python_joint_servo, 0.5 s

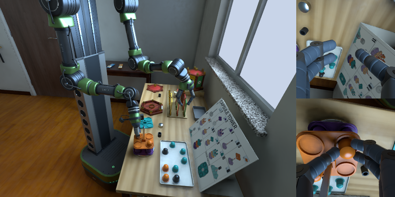R joints -18 -11 102 -35 -71 -105, 438 -162 93, 8 9 -99, -66 75 2, 17, tips 0 -17 145, 12 16 147, -12 19 147. L joints -13 9 97 -24 -72 -125, 592 126 203, 13 -17 -98, 79 61 0, 30, tips 0 24 146, 12 -23 146, -12 -23 147. Torso joints 724. Base. Camera 809 -675 722, -44 73 -53, 85 53 3
right.servo_j([-0.307, -0.196, 1.777, -0.612, -1.239, -1.833])
right.gripper.move(0.017)
right.move_thumb(0.000, -0.017, 0.145)
right.move_index(0.012, 0.016, 0.147)
right.move_middle(-0.012, 0.019, 0.147)
left.servo_j([-0.231, 0.163, 1.692, -0.427, -1.265, -2.175])
left.gripper.move(0.030)
left.move_thumb(0.000, 0.024, 0.146)
left.move_index(0.012, -0.023, 0.146)
left.move_middle(-0.012, -0.023, 0.147)
torso.move(0.724)
base.move(0.000, 0.000, 0.000)

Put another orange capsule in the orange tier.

right.gripper.move(0.025)
right.move_thumb(0.000, -0.021, 0.146)
right.move_index(0.012, 0.021, 0.147)
right.move_middle(-0.012, 0.023, 0.147)
